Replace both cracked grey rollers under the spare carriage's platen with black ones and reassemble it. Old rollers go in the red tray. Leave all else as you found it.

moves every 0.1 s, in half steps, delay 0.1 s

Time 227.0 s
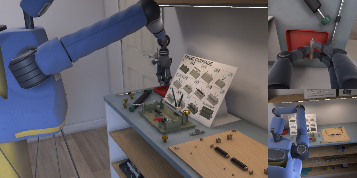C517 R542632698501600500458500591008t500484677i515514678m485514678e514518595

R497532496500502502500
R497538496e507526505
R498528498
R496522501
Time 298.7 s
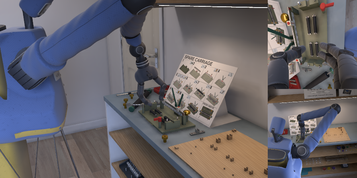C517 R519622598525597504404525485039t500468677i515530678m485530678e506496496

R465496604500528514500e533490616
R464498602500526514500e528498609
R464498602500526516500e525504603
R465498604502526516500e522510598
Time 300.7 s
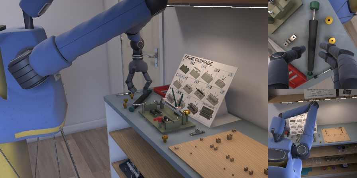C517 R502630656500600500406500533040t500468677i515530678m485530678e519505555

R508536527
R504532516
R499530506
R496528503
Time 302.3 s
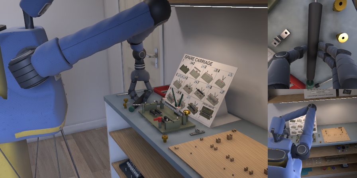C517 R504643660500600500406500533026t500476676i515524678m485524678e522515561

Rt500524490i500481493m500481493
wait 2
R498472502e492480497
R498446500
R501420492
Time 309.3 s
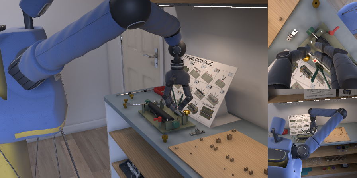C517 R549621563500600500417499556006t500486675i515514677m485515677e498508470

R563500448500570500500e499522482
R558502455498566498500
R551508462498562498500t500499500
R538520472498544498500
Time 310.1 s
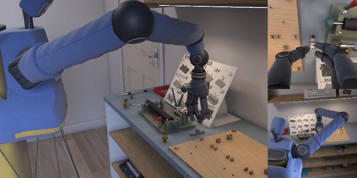C517 R565631550500600500464500593015t500481677i515518678m485518678e501517466

hold
hold
hold
R498510500
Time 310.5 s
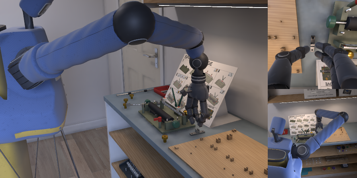C517 R565632550500600500464500593015t500481677i515518678m485518678e501517466

R498522500
R498528500
R498526500
R498526500
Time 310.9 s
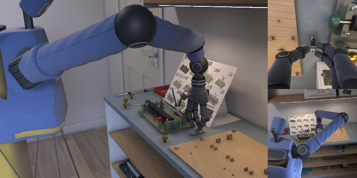C517 R565638550500600500464500593015t500481677i515518678m485518678e502520466

R498520502
R498510502
hold
hold
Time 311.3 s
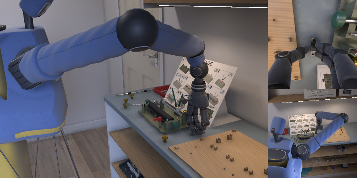C517 R565641550500600500464500593015t500481677i515518678m485518678e503522466

Rt500504500i500495500m500496500
Rt500505500m500495500
Rt500505500i500494500m500495500
Rt500500499i500499500m500495500
Rt500503499i500497499m500498499
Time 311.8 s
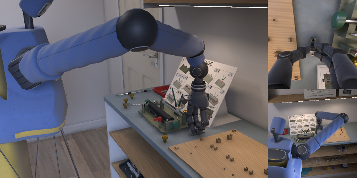C517 R565641550500600500464500593009t500484677i515514679m485515678e503522466

Rt500504498i500497498
hold
Rm500498499
Rm500497499
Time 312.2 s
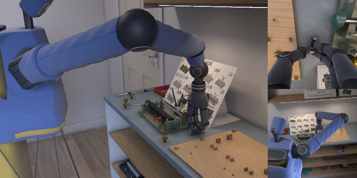C517 R565641550500600500464500593007t500484676i515513678m485515678e503522466

hold
hold
R496474503
R496448503e490476501
R495422505e484462500
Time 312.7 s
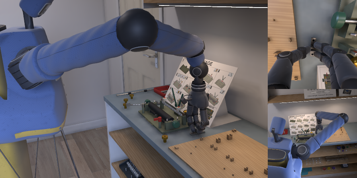C517 R565638550500600500464500593007t500484676i515513678m485515678e501520466

R487412508e484460502
R472420516e484466498
R453442527e483456509
R435466538e484454514
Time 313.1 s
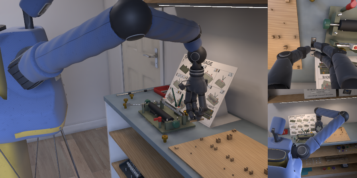C517 R561623552501600501464500593007t500484676i515513678m485515678e497511466

R422482546e490468512
R427492543e497488505
R442498533
R465506521
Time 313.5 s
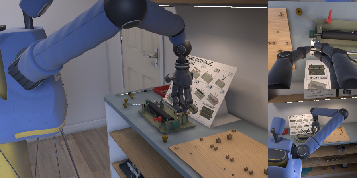C517 R547620560501600500464501593007t500484676i515513678m485515678e495505468

R481514511
R493510505
hold
hold
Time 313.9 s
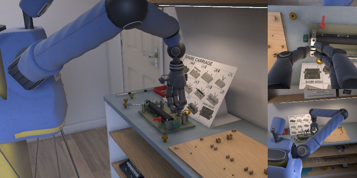C517 R544622562500600500464500593007t500484676i515513678m485515678e496506468

hold
R483502496500496500500
R469506492
R469508492500496500500
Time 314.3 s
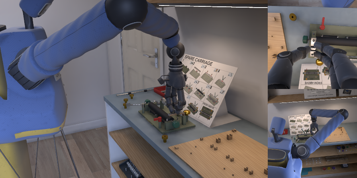C517 R542623561500600500462500593007t500484676i515513678m485515678e496507467

R481508497
R492506499
hold
hold
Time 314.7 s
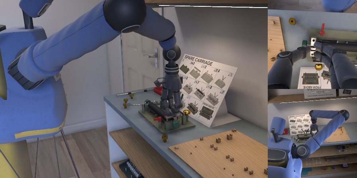C517 R539625560500600500461500592007t500484676i515513678m485515678e495508465

R496496503
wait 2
R498500502
R498504502
R498508502
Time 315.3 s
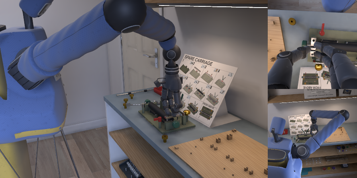C517 R539625560500600500461500592007t500484676i515513678m485515678e495508465

R498508500
R498508500e502504500
R496508503
R496508503
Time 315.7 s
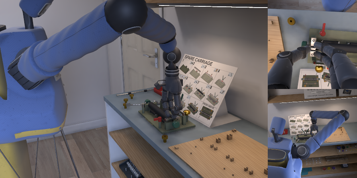C517 R539627560500600500461500592007t500484676i515513678m485515678e496509465

R498508502
R498506500i500499500m500496498
hold
Ri500497499m500498499
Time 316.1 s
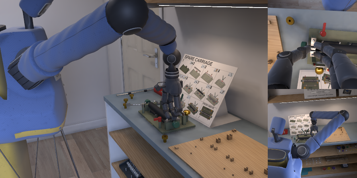C517 R539629560500600500461500592007t500484676i515513678m485514678e496510465

hold
R498498502
Ri500498500
Rt500501500i500501500m500501500
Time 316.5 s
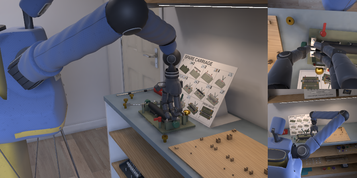C517 R539629560500600500461500592007t500484676i515513678m485514677e496510465

Rt500498500i500503500m500502500
Rt500497500i500504500m500503500
Ri500504500m500503501
Rt500498500i500503500m500504501
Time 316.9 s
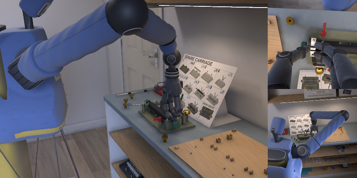C517 R539629560500600500461500592010t500482676i515516678m485515677e496510465

Ri500502500
Rt500498501m500504502
Ri500499500m500505502
Ri500499500
hold
R496486503m500506502
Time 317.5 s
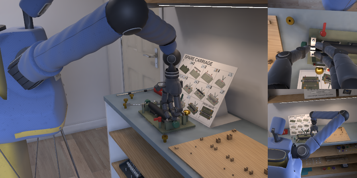C517 R539629560500600500461500592012t500482676i515517678m485515677e496510465

R496464503t500497501
R495454505500494500500i500501500
R489462510500488500500t500500499m500499499
R479478523498470500500t500501499m500498499e500482516
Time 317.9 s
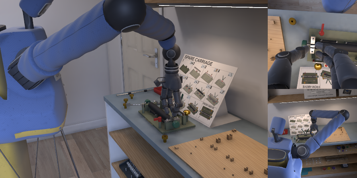C517 R538622561500600501458500591017t500480677i515518678m485520679e494507465

R472490544498448500500e511478533
R465496564500430500500e519478544
R463496576500420500500m500499500e524480551
R463496578500414500500e524480557
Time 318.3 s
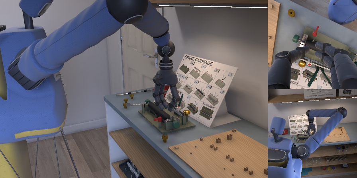C517 R533621570500600500427500568016t500480676i515518678m485519678e497503471

R463498580500412500500e525482561
R465498578500414500500e523480561
R469498579502414500500e522482566
R474496583502414500500
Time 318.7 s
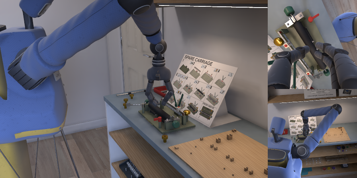C517 R526622587500600499401500511015t500480676i515518678m485518678e502498486

R480496584502414500500
R484496583500414500500e521486572
R490498582500414500500e515482579
R494498586502414500500e514484581
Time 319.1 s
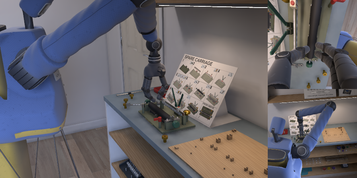C517 R522621604500600499413500451015t500480676i515518678m485518678e506493502

R498498585502414500500e514488579
R502496587502412500500e510488581
R504498586502414500500e506488582
R504498586502412500500
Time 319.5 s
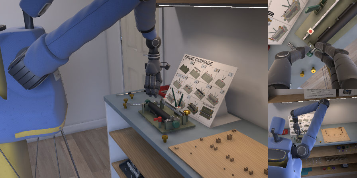C517 R523622624499600499465499406015t500480676i515518678m485518678e509488525

R506496586502412498500
R506500580502416498500
R504506568502424498500e496492571
R504516552502440500500
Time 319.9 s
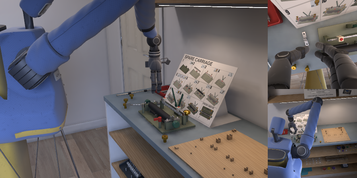C517 R524622640500600499525499403015t500480676i515518678m485518678e508486542

R502528538502464500500
R501540522502484500500
R500546512
R497536507
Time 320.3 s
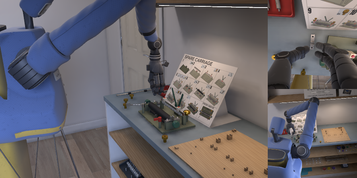C517 R525630645499600500541500409015t500480676i515518678m485518678e510490549

R496518503500500498500
hold
hold
hold
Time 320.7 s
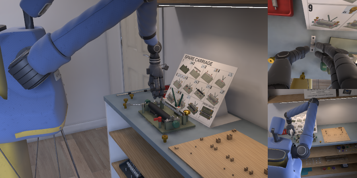C517 R525633646500600500541500409015t500480676i515518678m485518678e511491550

R498510502500502500500
R498524502
R498530502500502500500
R500528500500502500500
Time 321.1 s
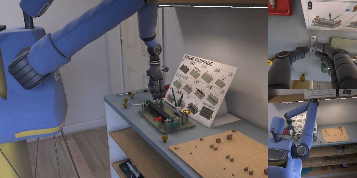C517 R525637646500600500540500408015t500480676i515518678m485518678e513494551

R498524500
R498522500e507514507
R498512502
hold
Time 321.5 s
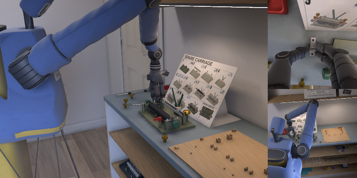C517 R525642645500600500540500408015t500480676i515518678m485518678e514496552

hold
Rt500504500i500495500m500495500
hold
Rt500504500m500494500
Rt500499500i500495500m500499500
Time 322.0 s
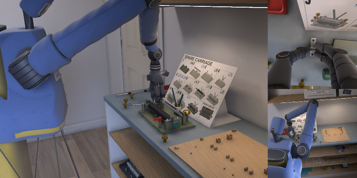C517 R525642646500600500540500408009t500483676i515515678m485515679e514496552

Rt500502499i500498499m500498499
Rt500503499m500497499
Rt500505499m500497499
Rt500504499
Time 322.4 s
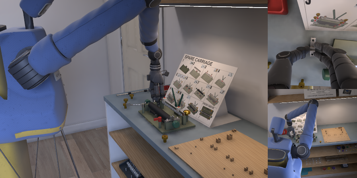C517 R525642646500600500540500408008t500483676i515513678m485514678e514496552

Ri500498499
hold
hold
R498472500
R496444499
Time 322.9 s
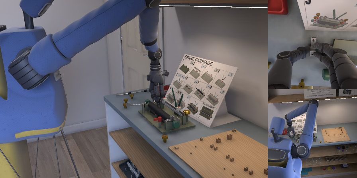C517 R525641646500600500540500408008t500484676i515514678m485514678e514495552

R491418491
R485412478
R476422457500502500500e472452444
R466444436500504500500e474462431
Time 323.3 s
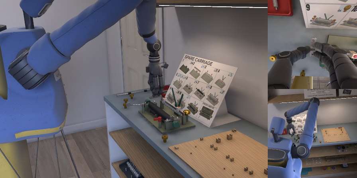C517 R523625642500600500540500408008t500484676i515514678m485514678e508485543

R456472418e480476418
R451488410498504502500e483488413
R456496420
R464500436
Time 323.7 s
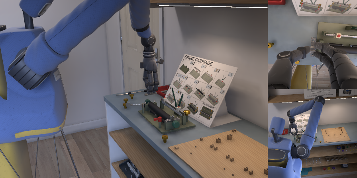C517 R516620627500600501537500407008t500484676i515514678m485514678e504481530

R476508463
R488514484
R495510497
R498502500
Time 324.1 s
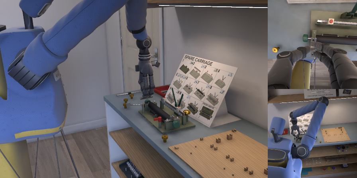C517 R511622618500600500537500407008t500484676i515514678m485514678e503482522

hold
hold
R513502506
R526506510
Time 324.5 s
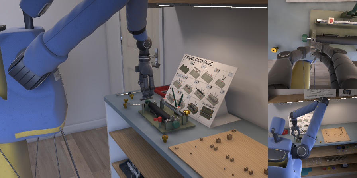C517 R511622618500600500537500407008t500484676i515514678m485514678e503482522

R526510510
R515510508
R505506503
hold
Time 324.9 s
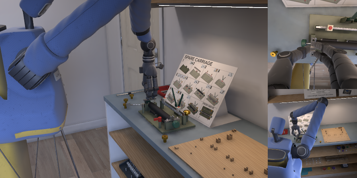C517 R516625619499600500537500407008t500484676i515514678m485514678e506484524

hold
R498498502
R498502502
R498508502
